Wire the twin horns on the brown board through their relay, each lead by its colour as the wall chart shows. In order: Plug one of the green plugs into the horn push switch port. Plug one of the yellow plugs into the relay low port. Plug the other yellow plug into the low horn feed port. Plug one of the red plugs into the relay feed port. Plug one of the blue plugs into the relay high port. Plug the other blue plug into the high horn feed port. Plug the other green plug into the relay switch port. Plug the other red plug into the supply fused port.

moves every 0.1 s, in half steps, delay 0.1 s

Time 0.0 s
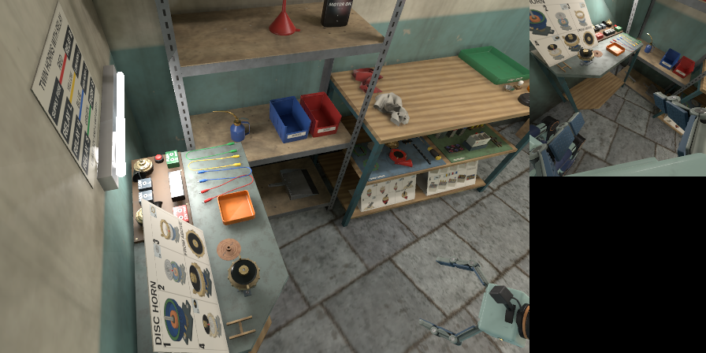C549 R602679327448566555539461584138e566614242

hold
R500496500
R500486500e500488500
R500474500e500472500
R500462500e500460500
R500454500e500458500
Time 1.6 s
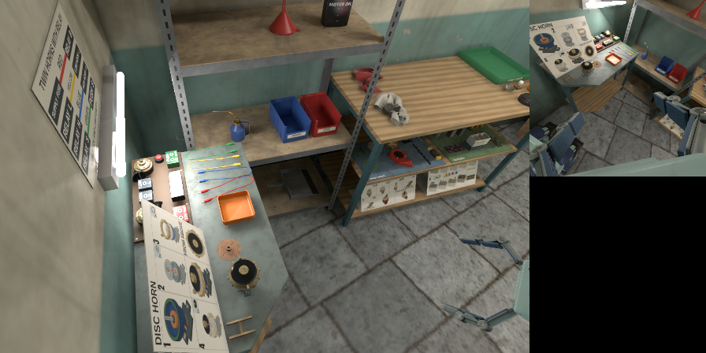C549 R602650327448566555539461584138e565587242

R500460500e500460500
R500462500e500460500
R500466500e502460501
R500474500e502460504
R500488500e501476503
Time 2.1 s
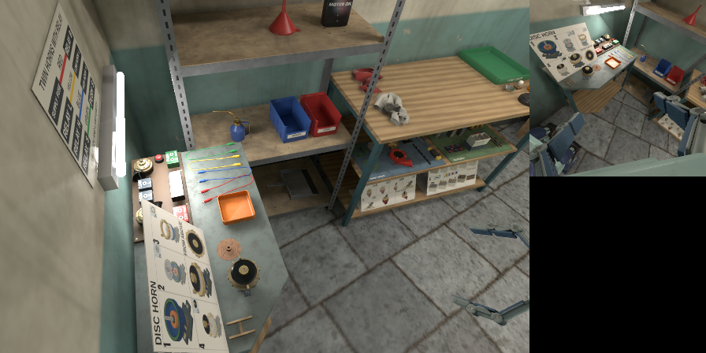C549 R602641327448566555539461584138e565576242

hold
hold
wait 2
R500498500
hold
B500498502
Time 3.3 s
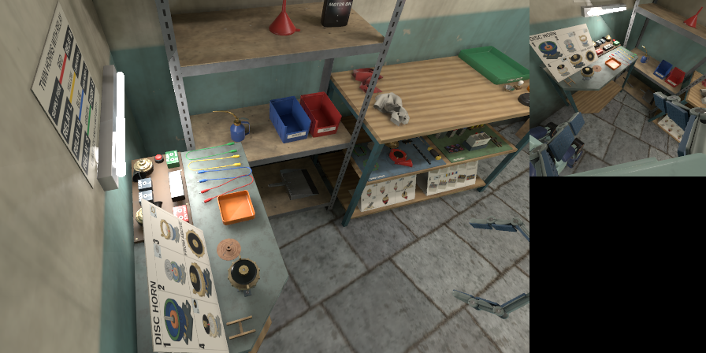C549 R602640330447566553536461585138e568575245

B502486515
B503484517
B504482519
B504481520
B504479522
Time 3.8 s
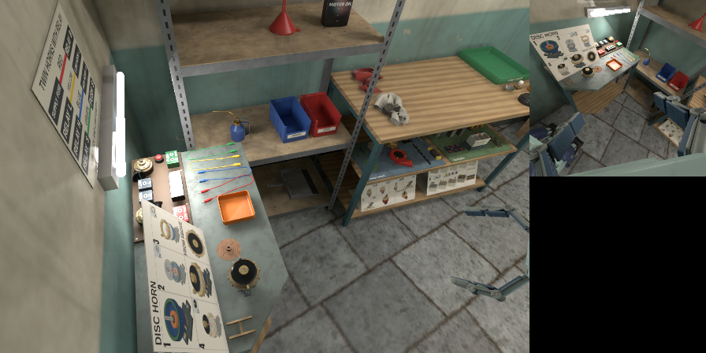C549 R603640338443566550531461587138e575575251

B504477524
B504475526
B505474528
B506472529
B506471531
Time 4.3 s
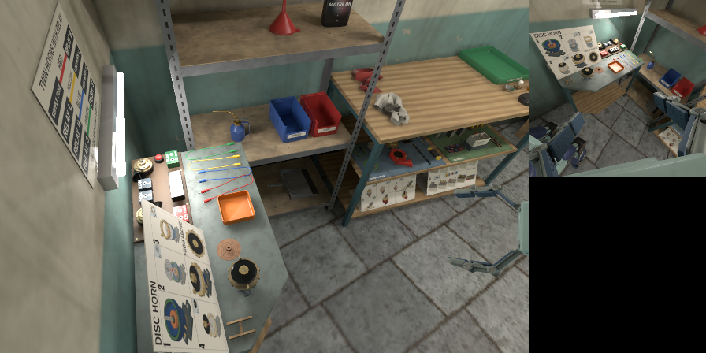C549 R604640350439566544522461589138e585575260

B506470532
B506468534
B507467534
B507466536
B507465537
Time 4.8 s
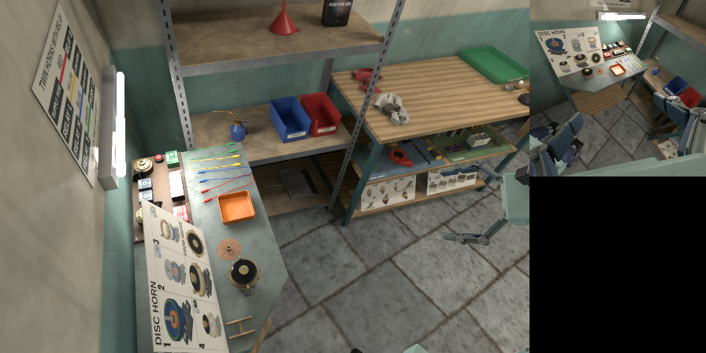C549 R603640366434566535510461592138e595575274

B507464539
B508464539
B508463540
B508461540
B508461541
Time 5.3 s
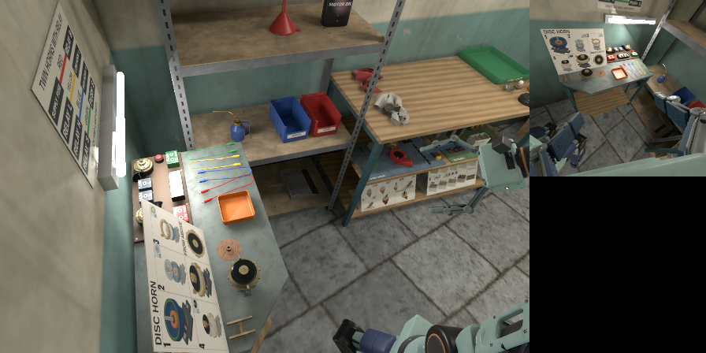C549 R598640383429566525496461592138e605575292

B508461541
B508461542
B508460543
B508460543
B509460543
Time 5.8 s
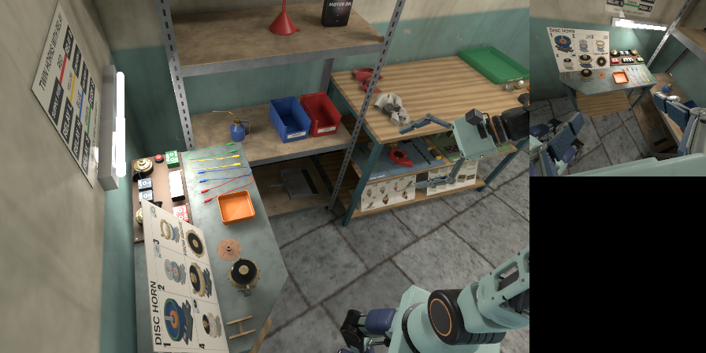C549 R592640401426566513481461590138e613575312

B509460542
B508460542
B508460542
B508460542
B508461542
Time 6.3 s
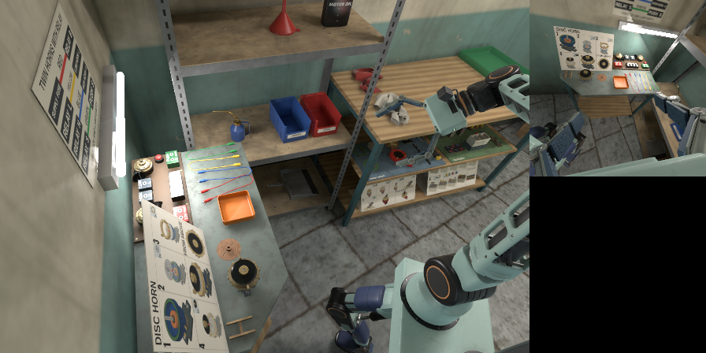C549 R582640418425566501467461586138e617575333

B508461542
B508462540
B508463539
B508463540
B508463539
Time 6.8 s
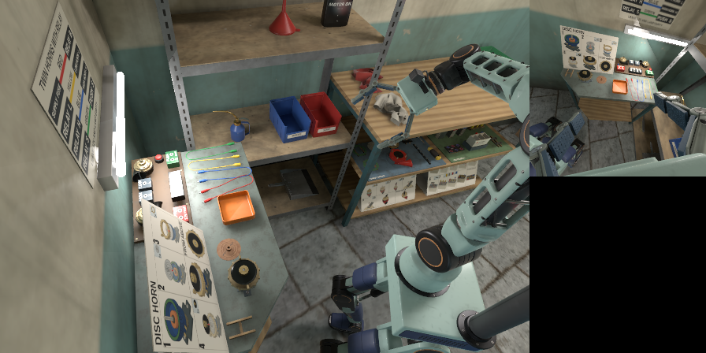C549 R570640432426566490454461580138e618575354

B507464538
B507466536
B507467535
B506468534
B506469533
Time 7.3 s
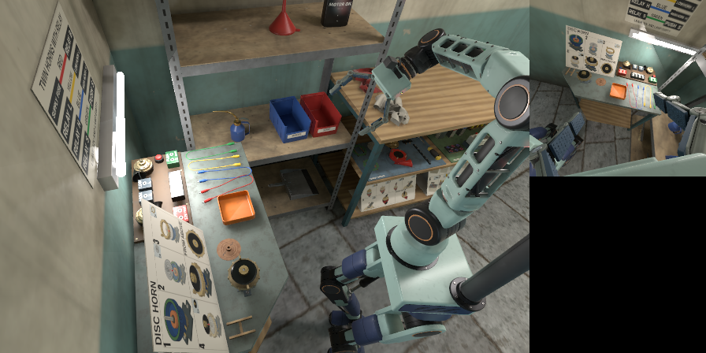C549 R557640444428566479444461573138e616575372

B506471531
B506472529
B505474527
B504475526
B504477525
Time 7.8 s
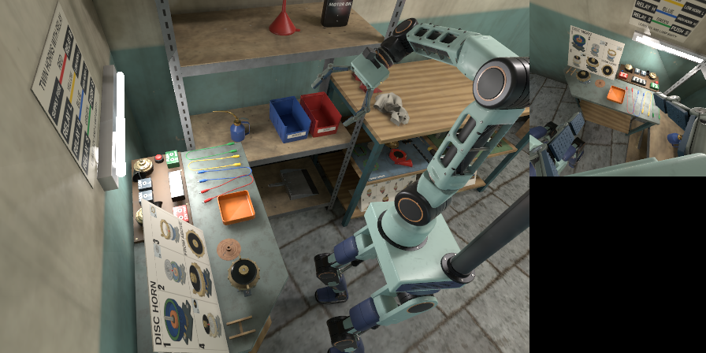C549 R547640451430566472436461566138e613575387

B504479523
B504480521
B504481520
B503484517
B503486515
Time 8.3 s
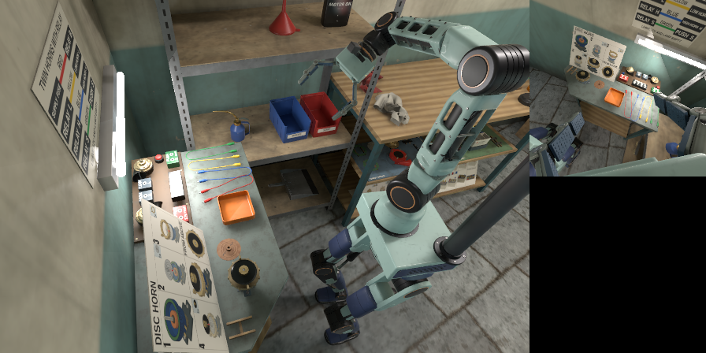C549 R538640456433566466431461561138e609575397

B502487513
B502489512
B501491509
B501493507
B501495505
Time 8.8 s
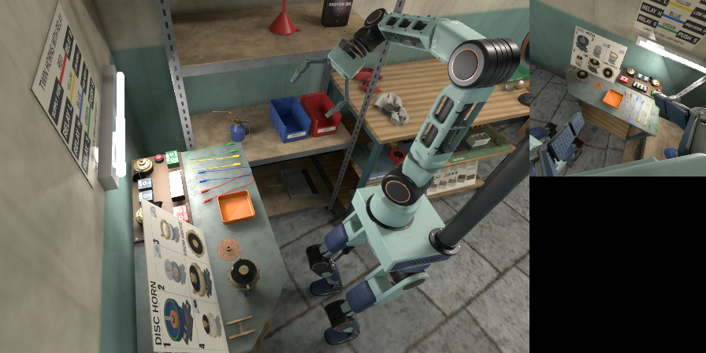C549 R534640458434566464429461558138e607575402

B501498503
B500499501
B501496500
B502490500
B503484500
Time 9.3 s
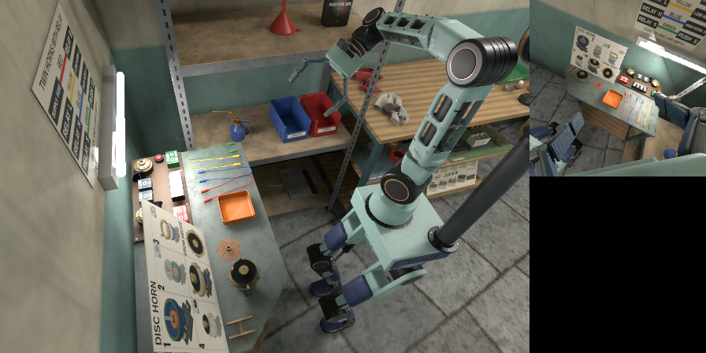C549 R533640459434566463428461558138e606575404

B504480500
B505475500
B506471500
B506467499
B507466499
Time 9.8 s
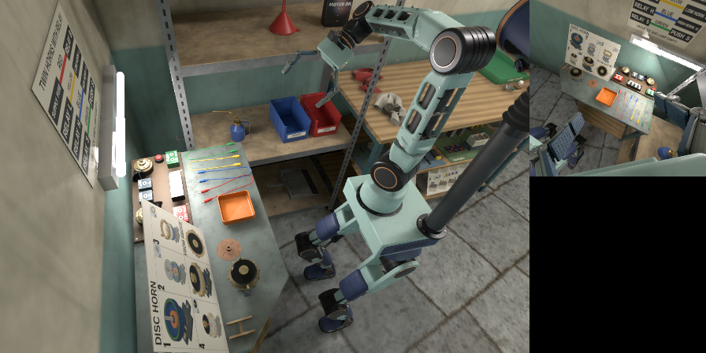C549 R527640473434566463428461558138e600575417

B507464500
B507464500
B507464500
B507466500
B507468500
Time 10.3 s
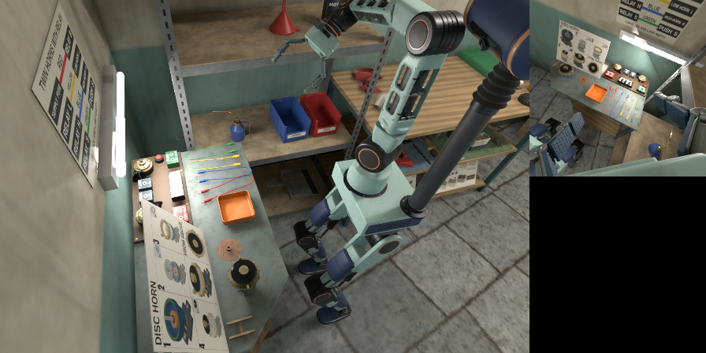C549 R519640491434566463428461558138e592575435

B506471499
B505474499
B504479500
B503484500
B502490500
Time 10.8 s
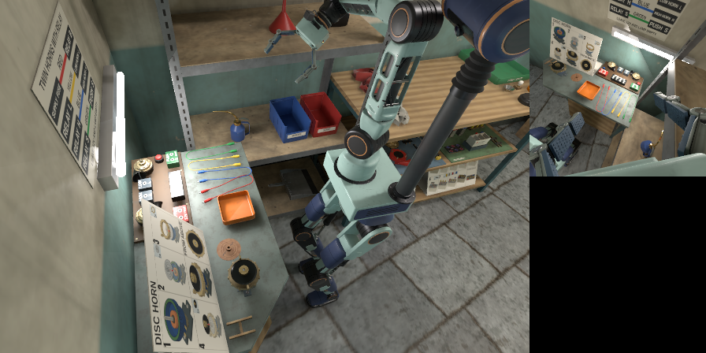C549 R514640503434566463429461558138e587575447

hold
hold
hold
hold
hold
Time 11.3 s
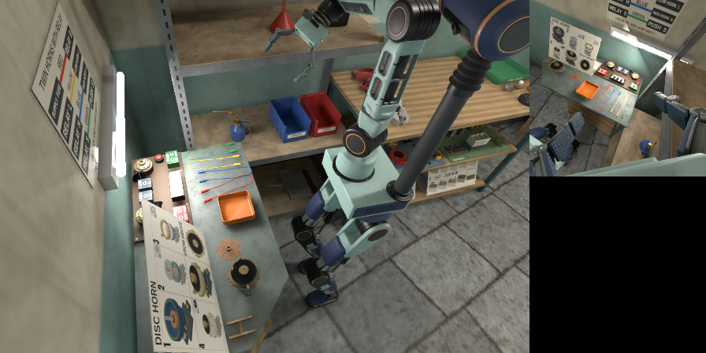C549 R513640504434566463429461558138e587575448

R487524501507496500500
R477548501516490499495
R468564500527482497500
R465568498538474495481
R465568495545468492500
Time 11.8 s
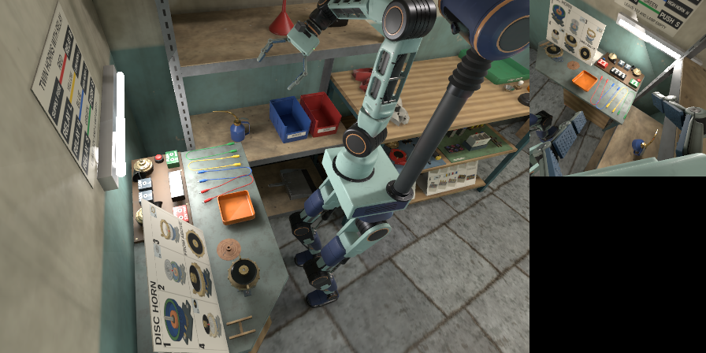C549 R507653504440573468421453540128e584575450

R465564495547462491473
R469558496548460490500
R471556492548458487470
R471552492546454486500
R472552495543452484473
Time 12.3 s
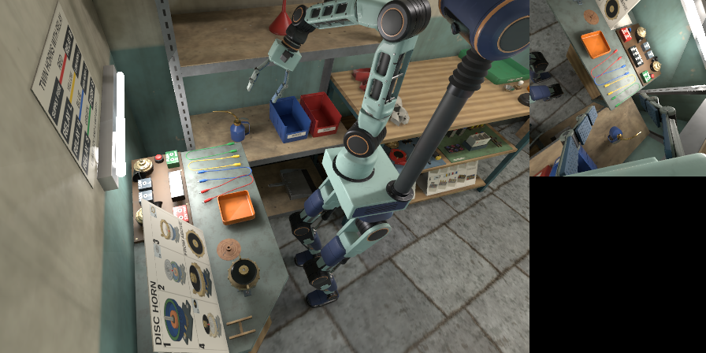C549 R499669502458589484411456485083e581575450

R472552495541450480500
R472548495539450478474
R472548498535450478500
R470550501531448476481
R469548506528448473500
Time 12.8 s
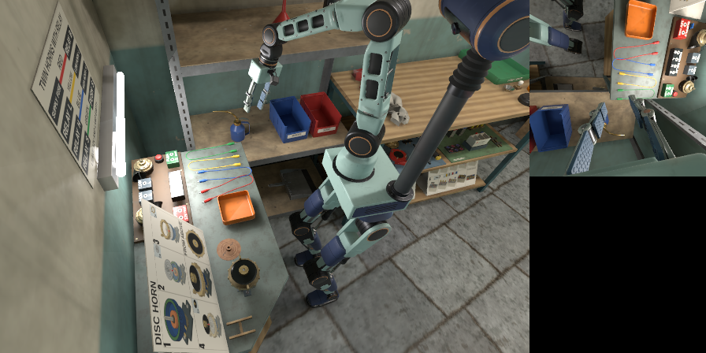C549 R491683501481598502426487434045e569576454

R469548506528446470487
R470550508524446468500
R469550513521448466500
R469552517518446464500
R466552518516446463500
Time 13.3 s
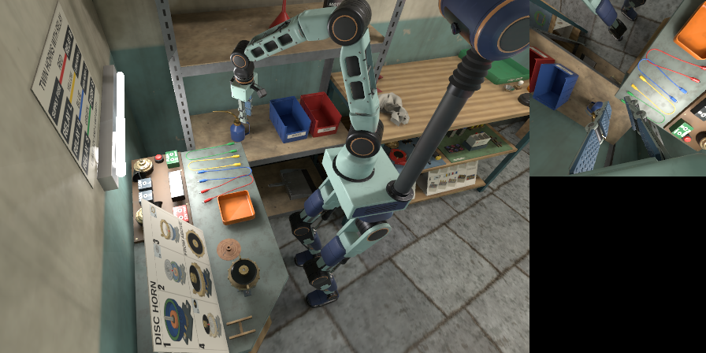C549 R482697504507598520471521407032e547584459

R466552518512450462500
R465554522510450461500
R465558527507450459500
R466558525505454457500
R464562524501456457500
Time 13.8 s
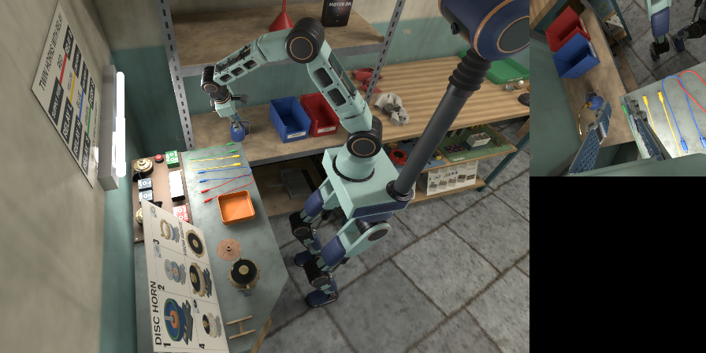C549 R473712510530588536526528408032e522601463

R463564525498458457500
R465572527496460456500
R467574523497464459500
R472572520497470466500
R478566514497476473500
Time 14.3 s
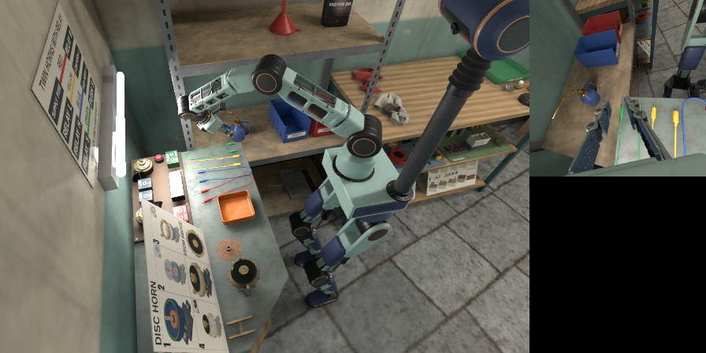C549 R464731516548574547564507423032e502631466

R489550509497486483500
R495534504498492492500
R497518501
R498508499
hold
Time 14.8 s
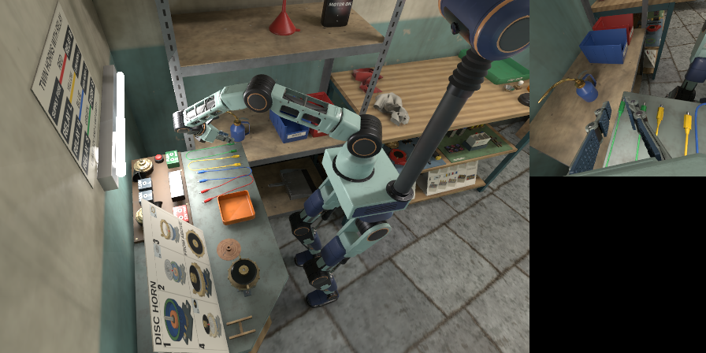C549 R462739517551571549569500428032e498642466

hold
hold
R503502502497498505500
R506506502492496509500
R507506500489496512500e518460522
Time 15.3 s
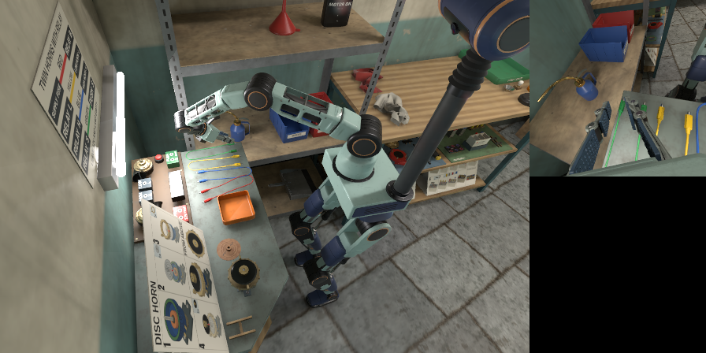C549 R463740518548573548571500429032e500639467

R506508499488496511497
R506512499488496511500
R506518499492496509497
R504520501497498505500
R502520501
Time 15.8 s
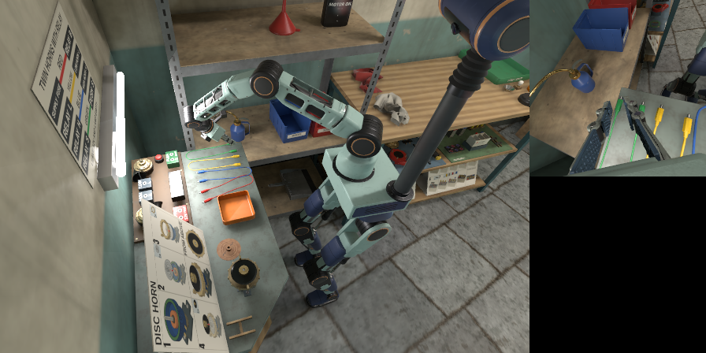C549 R464744517540581543573500431027e503632471

R502514501
R500508500
R500504500
hold
R500502500500500500473
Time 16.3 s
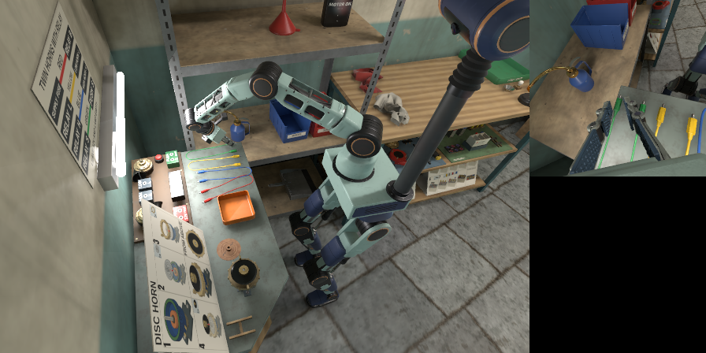C549 R464746517540581543573500431027e503634471

hold
hold
R500500500
hold
hold
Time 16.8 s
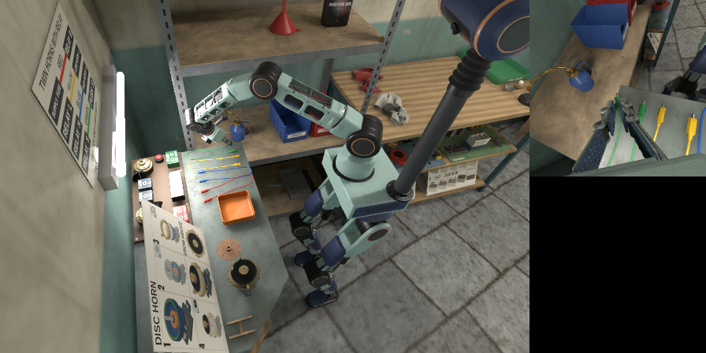C549 R464746517540581543573500431011e503634471

R500498500
R500490500
R500480500
R500462500
R500452500
R500466500
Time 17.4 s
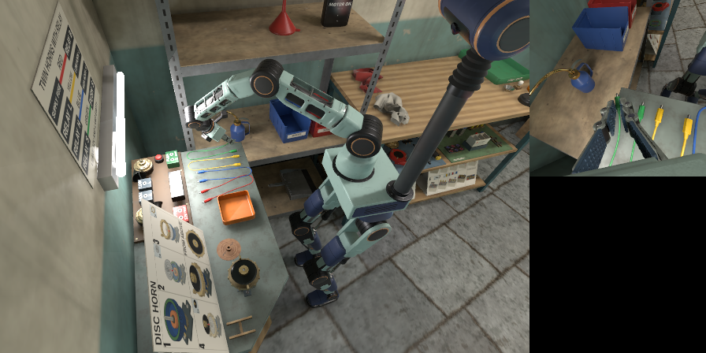C549 R464740517540581543573501431011e505629471

hold
hold
hold
R493476495500500507500
R485454490501502516500
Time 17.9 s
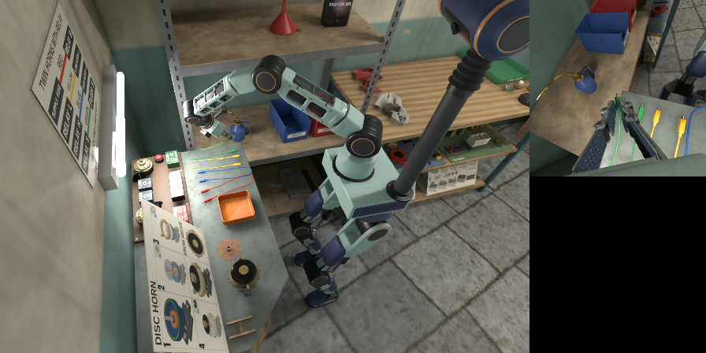C549 R464737517540581543573501431011e506626470

R469442478500506529500
R451448469499510540500
R440454464498514549500
R438464462496516555500
R438472462493516559500
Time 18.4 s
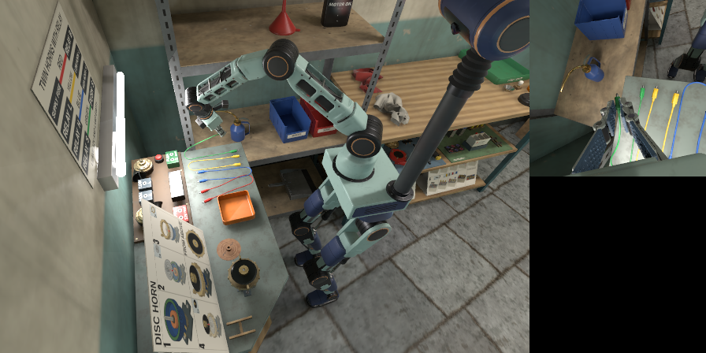C549 R453723510513591540562524425011e516609466

R441476462490516561500
R441480462485518560500
R441482462481518560500
R438486462478516560500
R438490462474514559500
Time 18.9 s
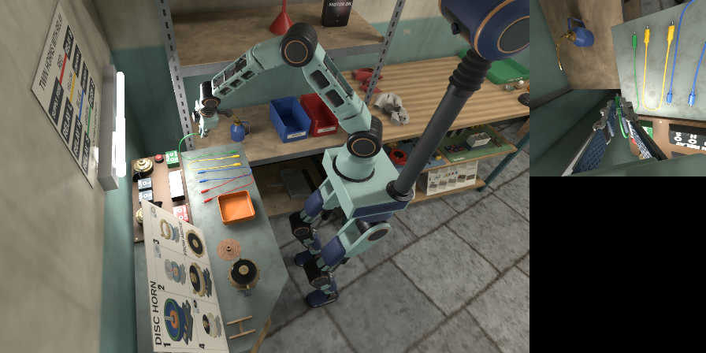C549 R437718500468590530529540413011e525598462

R437494461471512556500
R434500462470512554500
R431510459469510549500
R429520458470506543500
R444536469476504535500
